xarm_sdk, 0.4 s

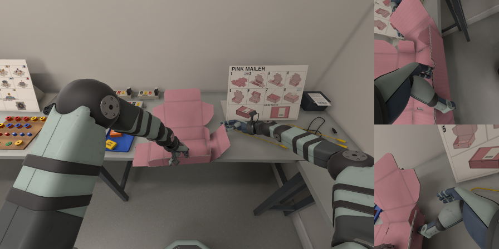R 638 -184 879, -5 95 -29, 89 -9 -45, 81, tips 14 -6 103, 18 90 104, 3 90 105, -11 90 102. L 487 37 828, -17 22 -96, -63 73 27, 81, tips 13 6 103, 18 -89 104, 3 -90 105, -11 -90 102. Base. Head 0 47. Camera 132 -3 1446, 68 0 -73, 0 -100 0
right.set_servo_cartesian([637.9, -184.2, 878.8, -123.1, -57.4, 32.0])
right.set_gripper_position(850)
right.move_thumb(13.6, -6.0, 102.7)
right.move_index(18.1, 89.5, 103.7)
right.move_middle(3.5, 89.5, 105.1)
right.move_ring(-10.9, 90.2, 101.8)
left.set_servo_cartesian([487.2, 36.9, 828.2, 164.1, 0.8, -139.6])
left.set_gripper_position(850)
left.move_thumb(13.1, 6.4, 103.0)
left.move_index(17.7, -89.0, 104.2)
left.move_middle(3.5, -89.9, 105.1)
left.move_ring(-10.5, -90.1, 102.1)
base.move(0.0, 0.0, 0.0)
head.move(-0.1, 47.1)

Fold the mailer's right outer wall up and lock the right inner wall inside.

right.set_servo_cartesian([653.0, -145.5, 877.8, -127.9, -56.0, 43.4])
right.move_thumb(14.9, -6.1, 102.8)
right.move_index(18.5, 90.1, 103.5)
right.move_middle(3.4, 89.7, 105.1)
right.move_ring(-10.4, 89.9, 102.5)
left.set_servo_cartesian([478.1, 44.3, 814.2, 160.0, -0.1, -140.0])
left.set_gripper_position(725)
left.move_thumb(13.1, 5.4, 103.4)
left.move_index(17.7, -89.2, 104.5)
left.move_middle(5.2, -77.4, 108.2)
base.move(0.1, -0.1, 0.0)
